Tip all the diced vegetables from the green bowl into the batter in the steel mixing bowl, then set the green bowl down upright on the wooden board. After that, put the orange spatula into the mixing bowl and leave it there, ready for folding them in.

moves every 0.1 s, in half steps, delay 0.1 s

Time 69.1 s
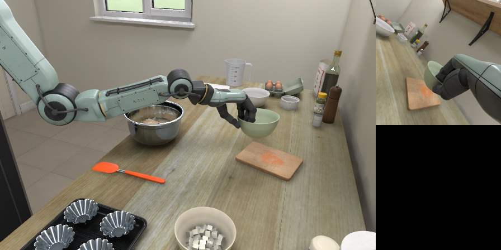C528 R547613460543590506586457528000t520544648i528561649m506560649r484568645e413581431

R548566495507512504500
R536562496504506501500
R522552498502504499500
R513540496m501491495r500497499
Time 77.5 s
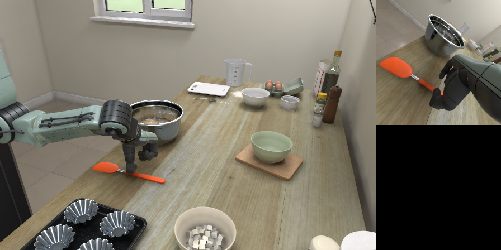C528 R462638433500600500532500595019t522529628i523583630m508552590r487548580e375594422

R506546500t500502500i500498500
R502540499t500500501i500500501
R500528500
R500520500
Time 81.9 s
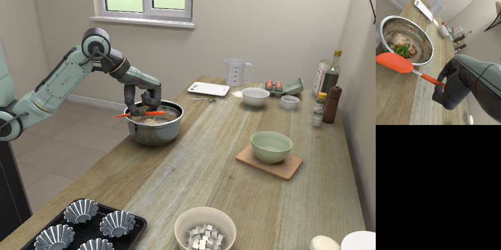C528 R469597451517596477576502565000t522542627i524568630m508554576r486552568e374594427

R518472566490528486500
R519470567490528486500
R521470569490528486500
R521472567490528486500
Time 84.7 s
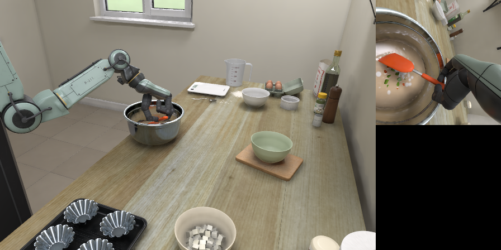C528 R474621480516591462593500538000t523541628i525568630m508554575r486552567e376593435

hold
hold
hold
hold
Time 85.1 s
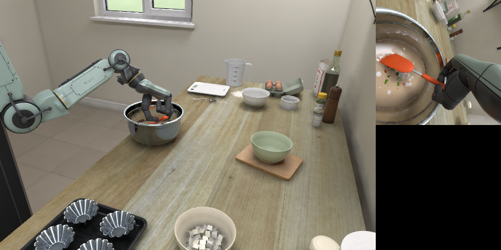C528 R474621480516591462593500538000t523541628i525568630m508554575r486552567e376593435

Rt502511496i503487492
Rt501503499i501497498
Rt500499500i499500500
Ri497501500
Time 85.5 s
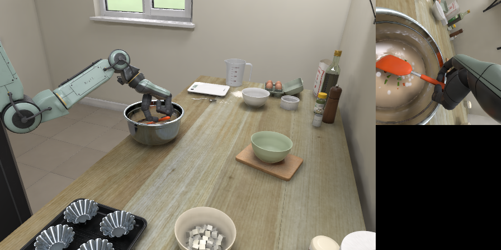C528 R474621480516591462593500538002t523540628i526569630m508554575r486552567e376593435

Rt500500499
Rt500500499i500501499
Rt501497500i500503499
Rt500492501i499510499m500499505r500498505
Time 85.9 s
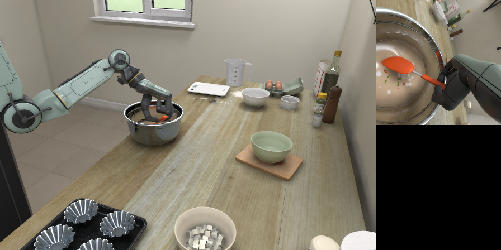C528 R474621480516591462593500538005t523538628i524571630m508554575r486552567e376593435

Rm500499507r500499506
Rt499497500i499506500m500501508r500500508
R500498500t500499500i500502501m500500507r500499507
R501490502t500497500i499504501m500500506
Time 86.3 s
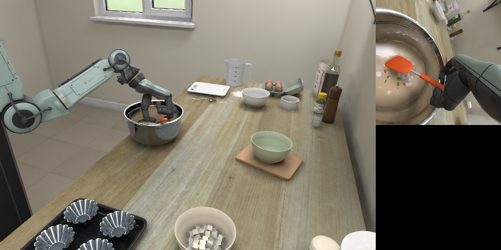C528 R474621480516591462593500538015t522532629i523580630m508554584r486550576e376593435

R497476505t500494500i499506500m500499505r501498504
R496456509i499505500
R495436512t500499500i500501500
R495420512t500498500i500503500m500500501
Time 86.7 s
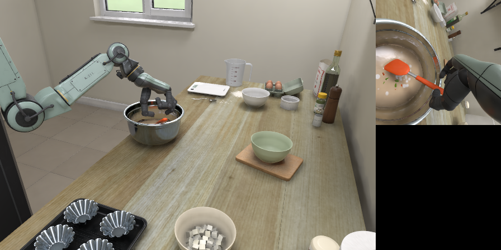C528 R474611482516591462592500538023t522527629i522585630m508553589r487548579e379592437

R495412512t499494502i499506502
R495408512t496491508i498509507
R496416509t495489513i497508512
R498438507t498490515i498510516
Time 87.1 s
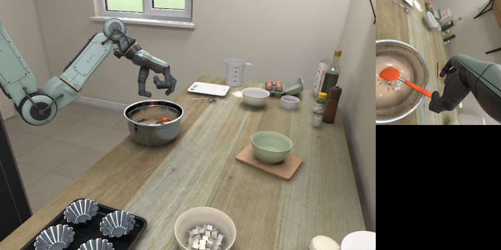C528 R473594484516591462592499538033t520520634i521593635m508553590r487548579e384591443

R499462504t501491512i500506511
Rt503491507i500507506
R500496500t503489503i500511502
Rt501490501i500514501
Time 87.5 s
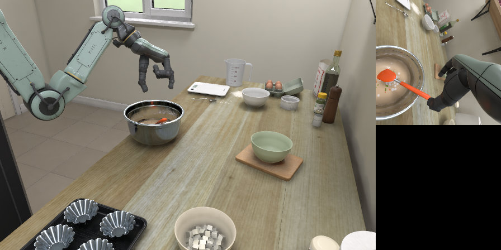C528 R473587485516591462592500538051t520507649i520603649m508553590r487548579e389589447

Rt500488500i500513500
Rt498489500i500509500
Rt498488498i500509498
hold
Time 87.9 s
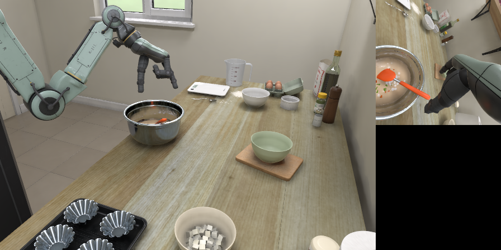C528 R472587485516591462593500538077t519491649i519621650m508553590r487548579e389589447

Rt500496499
hold
Ri500501500
hold
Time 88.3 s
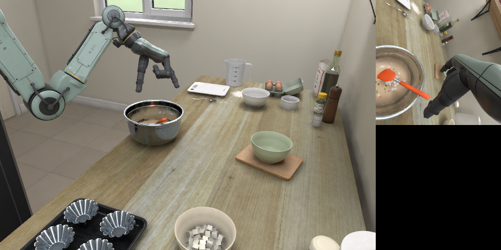C528 R472587485516591462593500538083t519487647i519625648m508553590r487548579e389589447

hold
hold
hold
hold
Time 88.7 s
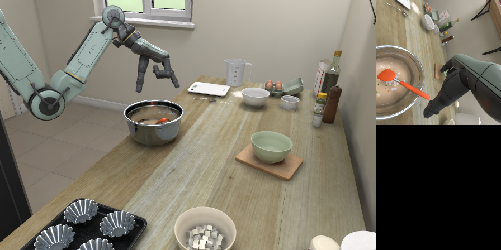C528 R472587485516591462593500538083t519487648i519625648m508553590r487548579e389589447

hold
hold
hold
hold
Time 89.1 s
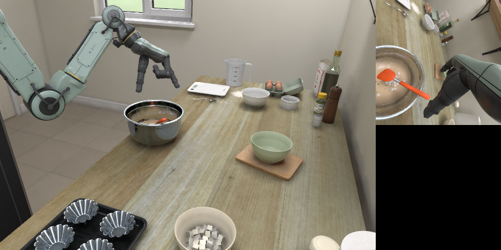C528 R472587485516591462593500538083t519487648i519625648m508553590r487548579e389589447

hold
hold
hold
hold
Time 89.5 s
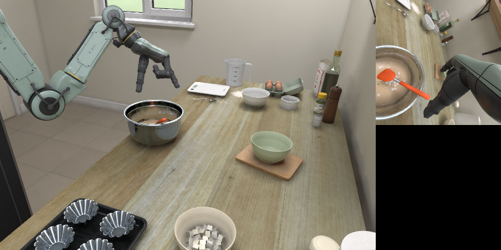C528 R472587485516591462593500538083t519487648i519625648m508553590r487548579e389589447

hold
hold
hold
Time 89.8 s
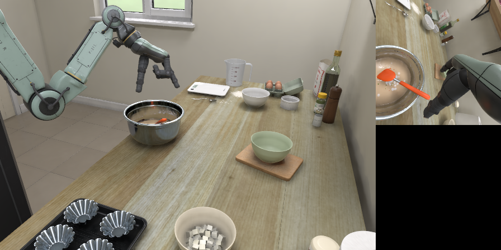C528 R472587485516591462593500538083t519487648i519625648m508553590r487548579e389589447

hold
hold
hold
hold
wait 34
done
